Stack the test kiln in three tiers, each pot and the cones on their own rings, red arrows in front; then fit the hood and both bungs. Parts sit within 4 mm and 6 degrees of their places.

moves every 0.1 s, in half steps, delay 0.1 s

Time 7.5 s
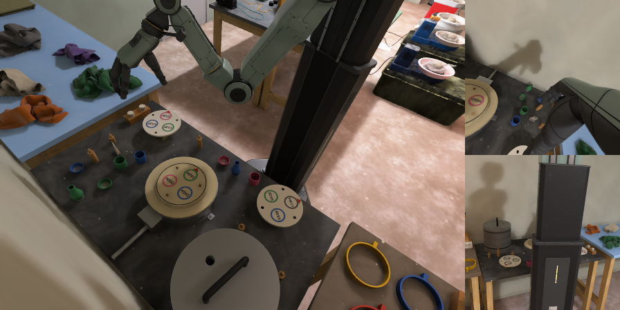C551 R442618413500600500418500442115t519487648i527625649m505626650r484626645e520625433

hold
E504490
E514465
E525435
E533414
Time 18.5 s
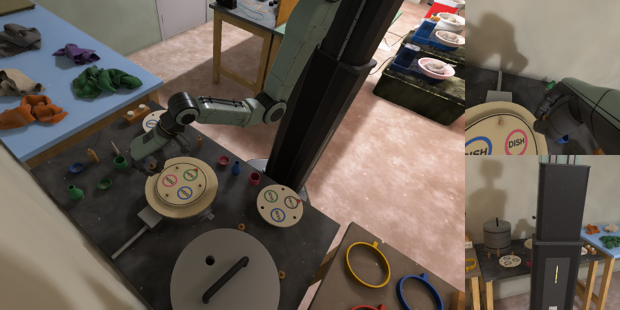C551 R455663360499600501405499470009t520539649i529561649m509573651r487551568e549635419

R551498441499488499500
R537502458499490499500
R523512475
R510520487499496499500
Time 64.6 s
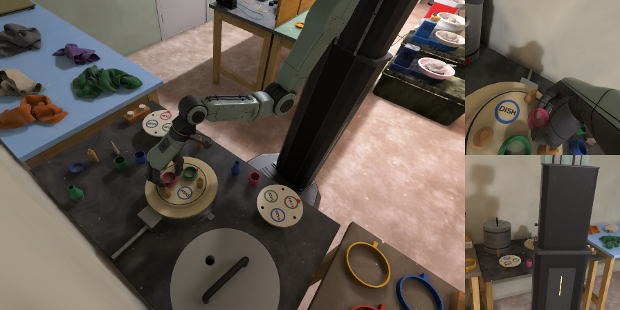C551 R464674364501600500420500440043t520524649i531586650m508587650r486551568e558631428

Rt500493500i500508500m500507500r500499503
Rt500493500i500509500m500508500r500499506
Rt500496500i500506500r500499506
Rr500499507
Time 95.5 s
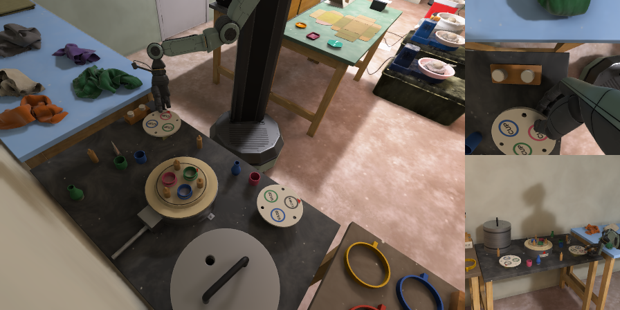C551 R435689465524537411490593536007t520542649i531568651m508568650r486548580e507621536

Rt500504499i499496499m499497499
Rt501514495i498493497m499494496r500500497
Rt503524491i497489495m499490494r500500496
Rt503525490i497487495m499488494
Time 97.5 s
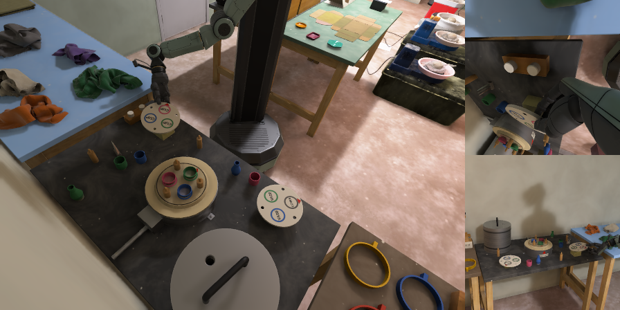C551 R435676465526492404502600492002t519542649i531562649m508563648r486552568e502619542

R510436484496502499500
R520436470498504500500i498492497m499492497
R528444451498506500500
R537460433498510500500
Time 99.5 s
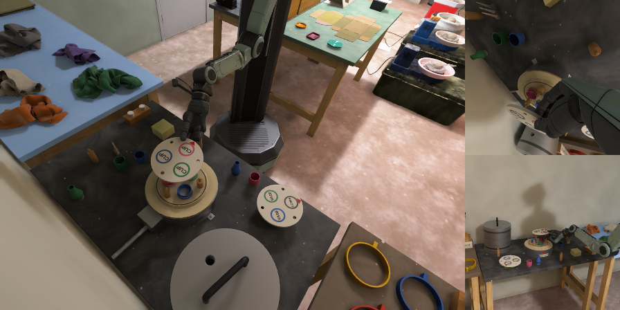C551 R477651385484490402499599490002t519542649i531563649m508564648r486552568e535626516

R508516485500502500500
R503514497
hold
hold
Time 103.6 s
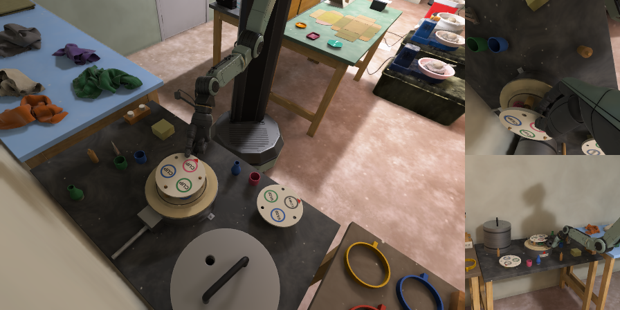C551 R478667384482517403505599516002t519545648i531564650m509567651r486552568e533622508

R500508502525500498500
R500510502525500498500
R500504500519500498500
R500500500515500499500t502519492i497489496m499491496
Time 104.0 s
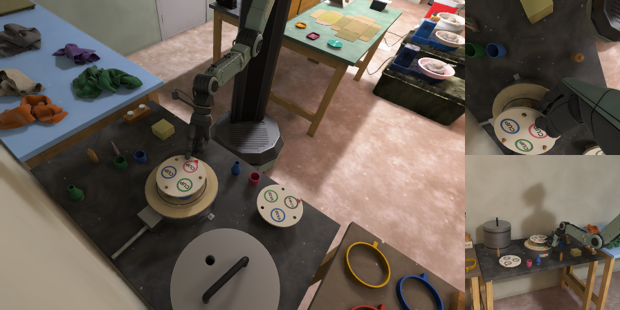C551 R478669384483533407506594533002t520547647i532567651m509568651r486552568e531617502

R502502500t500506498i499496499m499497499
R500500500t500499500i500499500m500500499
Rt500499500i500500499m500500499
Rt500499500i500500499m500500499
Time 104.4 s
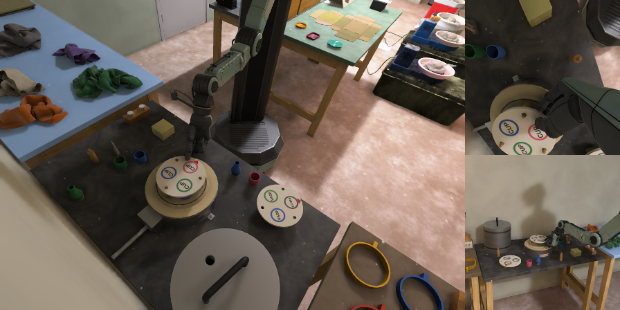C551 R478669384483537409506593536005t520545648i532569651m509569651r486552568e530616500

Rt500499500m500501500
Rt500497500i500502500m500503500
Rt500492500i500508499m500507499r500498503
R501500504t499493501i500508499m499505499r500497507
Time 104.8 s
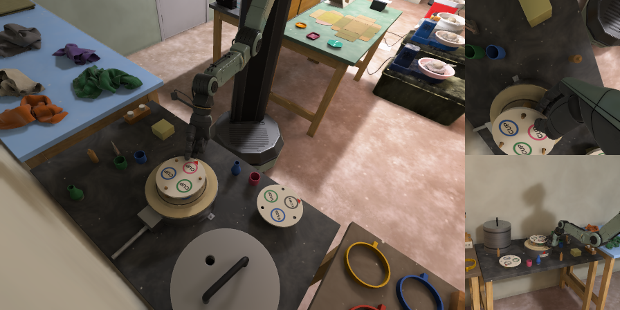C551 R478670384483537409506593536013t520541648i532573651m509573651r486551568e530616500

R505498515t499496501i499504499r500497508
R505498530t500500501i499500500m499500500r500499507
R507496539500500500500t500501500i499498500r500500505
R509494541m500499500r500500503
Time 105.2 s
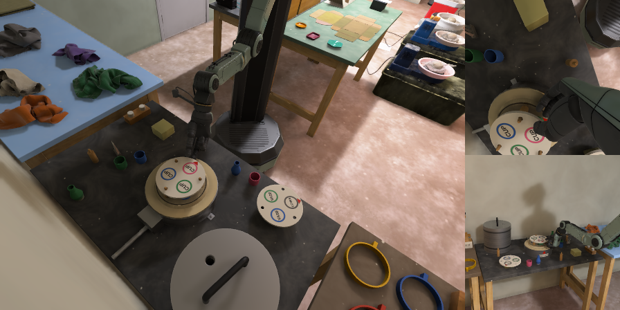C551 R479669390483537409507593536019t520538649i531576650m508576650r486549578e532620505

R505486530
R502482517i500499500
R501488506
R500496502
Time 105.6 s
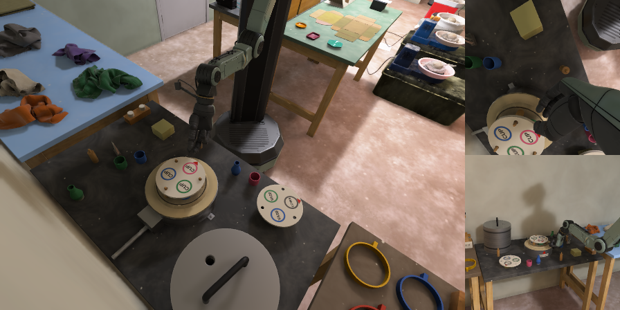C551 R480666395483537409506593536018t520538648i531575650m508575650r487549579e534623509

hold
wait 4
R500502500
hold
hold
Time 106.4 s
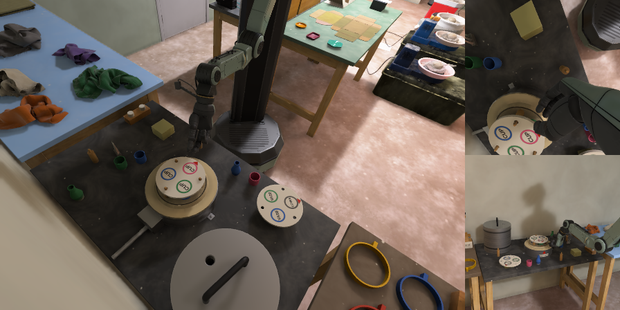C551 R480666395483537409507593536018t520538648i531574650m508575650r487549579e534623510

hold
R500482500t500496500i500504500m500504500
R501466502504496501500t500492500i500507500m500507500
R500454508509490504500t500490500i500510500m500510500
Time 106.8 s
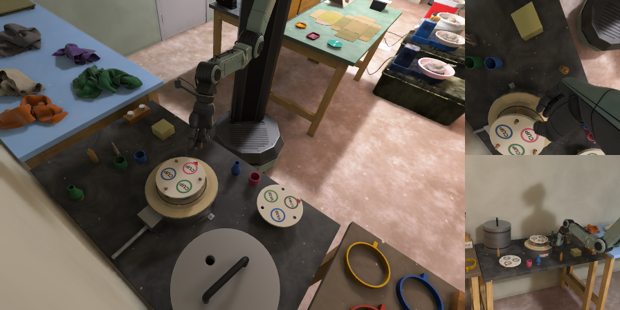C551 R480663395484538409506592538025t519534649i531578650m508579650r487549579e533623509

R499450512515484508500t500491500i500508500m500508500
R499460514520480511500t500495500i500505500
R498474518522478511500
R500484518522476511500
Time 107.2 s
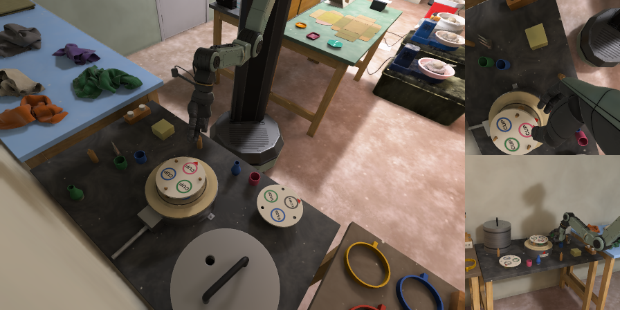C551 R481655399493550413493586550041t519526648i531586650m508586650r487549579e531620506

R500488516522476511500
R502494517524476512500
R500498518523476514500
R500500518521476513500
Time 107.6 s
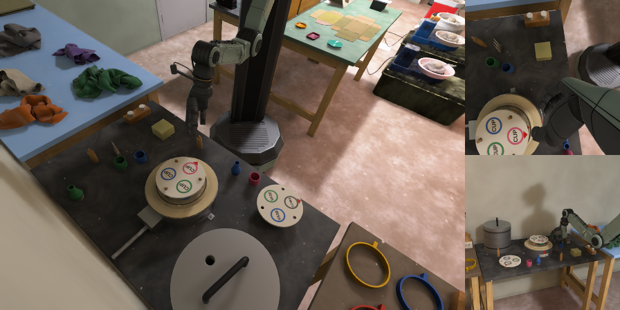C551 R481654403503564423474575561042t519526648i531586650m508586650r487549579e530618502

R502502517522476511500
R503502515524476512500
R502504517524478512500
R502508517524478512500
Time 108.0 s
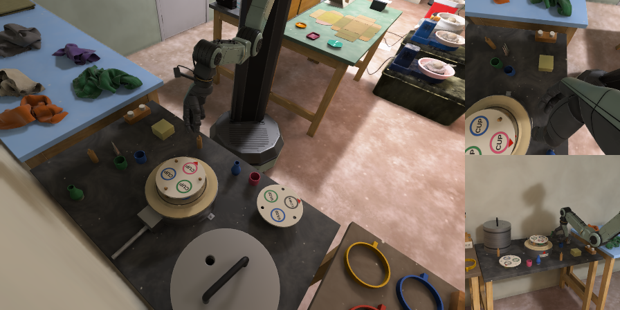C551 R482655408510577437456560567042t519526648i531586650m508587650r487549579e531616499

R502508517521476513500
R502506517521476513500
R502508517522476511500
R503508515522478511500
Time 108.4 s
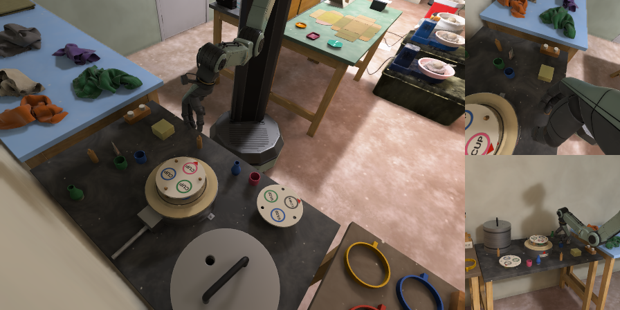C551 R482657413513588453438544566042t519526648i531586650m508587650r487549579e532615497

R503508515524478512500
R505508515523476514500
R504510517521476513500
R504514517522478511500
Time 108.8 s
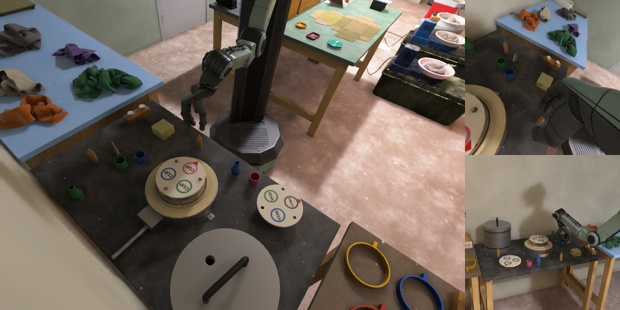C551 R483660417510595472423526559042t519526648i531586650m508587650r487549579e535615496

R505514515522478511500
R504518517523476514500
R504524517521476513500
R505534514520480511500
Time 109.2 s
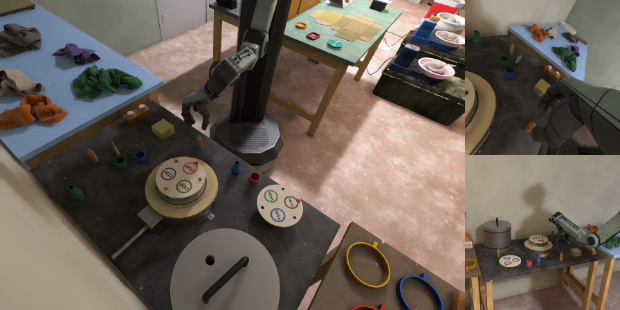C551 R483664421505599490412509547042t519526648i531586650m508587650r487549579e538616497

R503542513517484508500
R502540509511488507500
R501532504
R500516500
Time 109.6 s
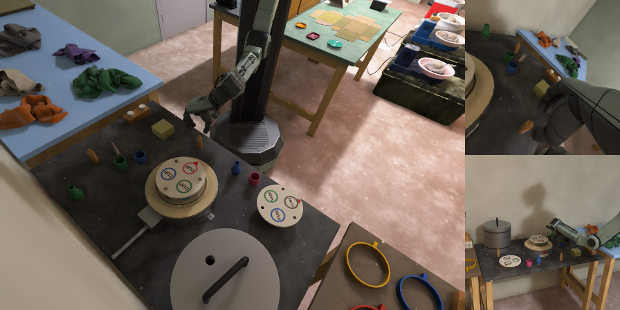C551 R484672424500600500408500539042t519526648i531586650m508587650r487549579e540617498

hold
hold
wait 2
R502514500t500504500i500497500m500496500
R502530500t500503500i500499500m500498499
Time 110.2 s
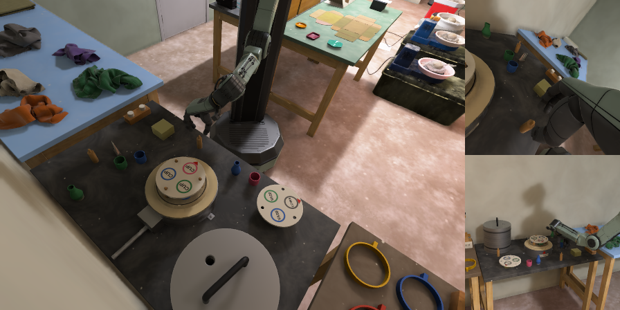C551 R484673424500600499408500539042t519526648i531586650m508586650r487549579e540617498

R500544500t501507499i500497500m500497499r500500498
R500548500t500501500m500499500r500500501
R500540500t500501500i500499500m500499500r500500501
R500526500500500500500t500498500i500499500
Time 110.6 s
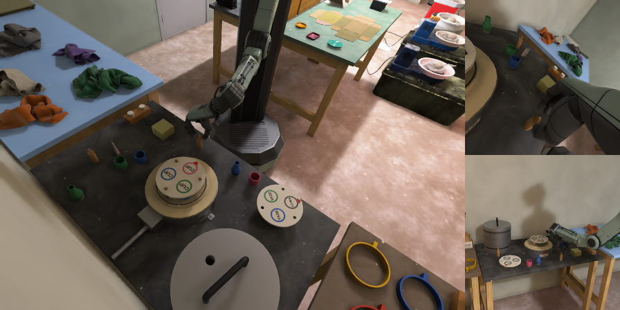C551 R484683424500600500408500539034t520531648i531583650m508583650r487549579e540617497

R500514500t500503500i500496500m500496500
Ri500495500
Ri500495500m500496500
Rt500503500i500495500m500495500
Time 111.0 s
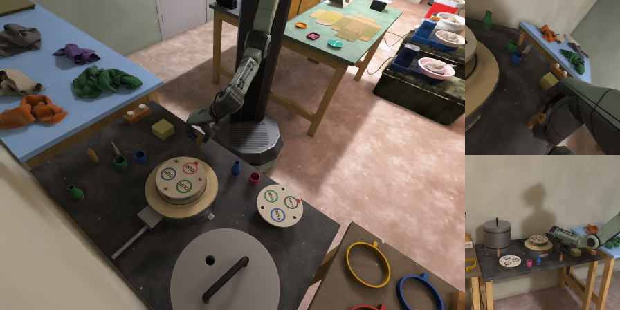C551 R484686424500600500408500539027t520533648i531579650m508579650r487549580e540617497

Ri500495500
R500500500t499503500i500495500m500496500
Rt499503500i500495500m500495500
Rt500503500i500495500
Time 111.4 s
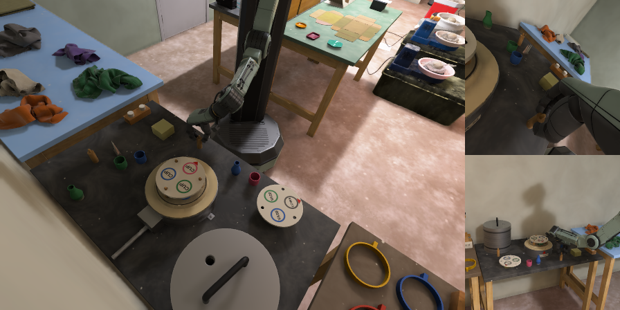C551 R484686424500600500408500539019t519536648i531573650m508574650r487549580e540617497

Rt500499500i500500499m500495500
Rt501501500i500498500m500499500
Rt501506499i499497499m500499499r500500499
Rt501509498i499495499m500499499r500500496
